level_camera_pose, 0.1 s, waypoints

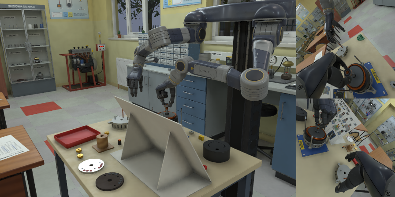R -69 349 1341, 0 100 0, -33 0 -94, 93, tips 15 -7 124, 24 101 125, 6 101 126, -10 40 66, -22 39 59. L 80 361 1147, -1 100 3, 71 3 -70, 15, tips 15 -25 124, 15 -66 125, 7 -45 63, -10 -43 56, -22 -42 51. Base. Camera 1360, -1 28 96, 100 3 0
R483587585500600500467500406093t500500500i500500500m500500500r500500500l500500500 L520590537499600503571503430015t500500500i500500500m500500500r500500500l500500500 B500500500

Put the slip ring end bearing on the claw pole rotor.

R483587585500600500468500405092i500499501r500500499 L520592537499600503571503430001t500490498i502509498 B500499500
